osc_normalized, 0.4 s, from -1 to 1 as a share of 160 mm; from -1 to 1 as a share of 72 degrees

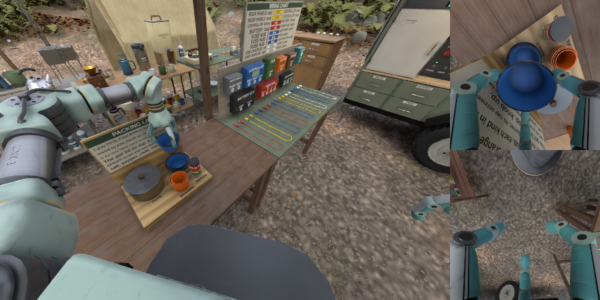R 313 -410 347, 0 0 -100, 94 34 0, 77, tips 0 -47 147, 41 24 146, -40 23 146. L 556 388 222, -1 0 -100, -57 -82 1, 93, tips 0 58 147, 46 -26 147, -47 -26 147. Base. Head 13 45. Camera 106 19 674, 69 15 -71, 22 -98 0

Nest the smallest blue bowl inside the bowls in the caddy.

[0.000, 0.000, 0.000, 0.000, 0.000, 0.000, -0.10, 0.000, 0.000, 0.000, 0.000, 0.000, 0.000, 0.000, 0.000, 0.000, 0.027, -0.016, -0.369, 0.004, -0.004, -0.076, -0.11, 0.000, 0.000, 0.000, 0.005, 0.009, -0.001, 0.000, 0.000, 0.000, 0.000, 0.000, 0.000, 0.000, 0.000]
